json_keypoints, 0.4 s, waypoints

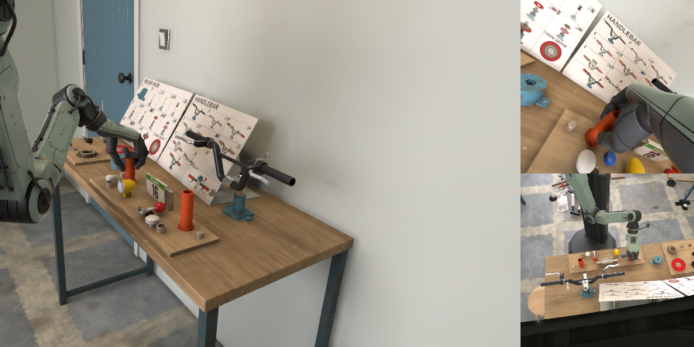R 246 483 75, 16 7 -99, 91 39 17, 23, tips 20 35 149, 31 77 150, 8 77 150, -13 48 79. Base. Camera 457 -721 498, 16 93 -33, 99 -13 11
{"arm": {"points": [227.2, 474.4, 193.0, 226.5, 474.2, 71.1, 265.5, 491.0, 78.5], "thumb": [19.6, 35.0, 148.9], "index": [30.7, 77.5, 150.0], "middle": [8.2, 77.1, 150.1], "ring": [-13.4, 48.4, 79.2]}, "base": [0.0, 0.0, 0.000]}

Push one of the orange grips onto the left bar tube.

{"arm": {"points": [226.9, 474.4, 214.4, 233.6, 477.3, 93.8, 257.9, 487.8, 98.4], "thumb": [22.6, 62.4, 139.5], "index": [29.1, 65.2, 145.8], "middle": [7.8, 63.9, 145.0], "ring": [-13.4, 48.5, 73.3]}}
